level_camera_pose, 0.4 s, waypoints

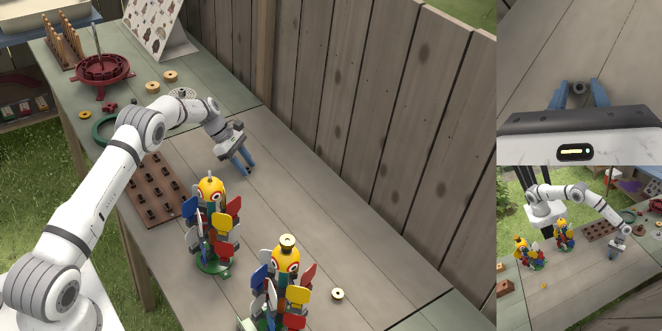R 8 1070 1139, 57 77 -29, -46 1 -89, 38. Base. Camera 1939, 1 68 73, 100 -1 0
R502767535557577471454501411038 B500500500

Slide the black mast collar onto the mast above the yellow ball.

R502767535557577471454501411000
